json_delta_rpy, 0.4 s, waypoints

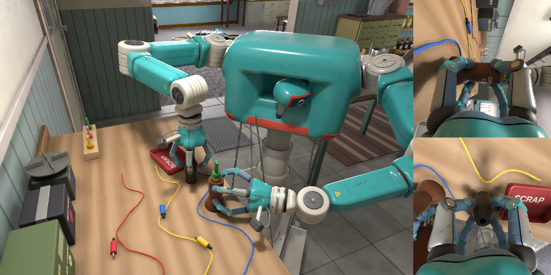R 463 -163 58, 1 0 -100, -92 -38 -1, 41, tips 0 -26 123, 27 0 123, 0 28 122, -26 0 122. L 521 -55 54, 11 -99 -7, 72 3 70, 44, tips 0 29 122, 28 0 123, 0 -28 123, -32 0 122. Base. Camera 991 122 521, -77 -35 -53, -42 91 1

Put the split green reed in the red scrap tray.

{"right": {"position": {"x": 9.2, "y": 16.5, "z": 68.8}, "rotation": {"roll": 0.1, "pitch": 0.0, "yaw": -4.3}, "grip": 0.35, "thumb": {"thumb_x": 0.0, "thumb_y": -2.0, "thumb_z": 0.5}, "index": {"index_x": 0.5, "index_y": 0.0, "index_z": 0.5}, "middle": {"middle_x": 0.0, "middle_y": -0.1, "middle_z": 0.6}, "ring": {"ring_x": -1.6, "ring_y": 0.0, "ring_z": 0.5}}, "left": {"position": {"x": 0.1, "y": 0.3, "z": -0.6}, "rotation": {"roll": 0.1, "pitch": -0.1, "yaw": 0.0}, "grip": 0.23, "thumb": {"thumb_x": 1.0, "thumb_y": -30.0, "thumb_z": -16.0}, "index": {"index_x": -44.0, "index_y": -8.0, "index_z": -32.0}, "middle": {"middle_x": 8.0, "middle_y": 46.0, "middle_z": -38.0}, "ring": {"ring_x": 41.0, "ring_y": -10.0, "ring_z": -25.0}}}
